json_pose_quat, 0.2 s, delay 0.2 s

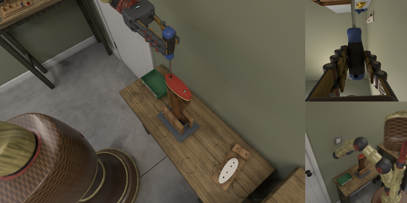R 566 -282 491, -29 -95 -8, 96 -30 1, 31. Base. Camera 267 -521 813, 32 40 -86, 62 -78 -13
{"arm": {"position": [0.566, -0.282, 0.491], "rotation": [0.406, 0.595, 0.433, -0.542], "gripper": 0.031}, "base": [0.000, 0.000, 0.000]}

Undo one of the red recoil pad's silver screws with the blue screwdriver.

{"arm": {"position": [0.566, -0.282, 0.485], "rotation": [0.407, 0.595, 0.432, -0.542], "gripper": 0.000}}
